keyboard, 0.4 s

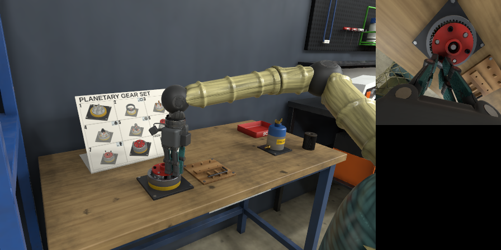R -33 392 747, -1 100 0, 48 0 88, 14. Base. Camera 473, 1 31 95, 100 -3 0

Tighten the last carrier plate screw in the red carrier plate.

> a1 s3 e10 x14
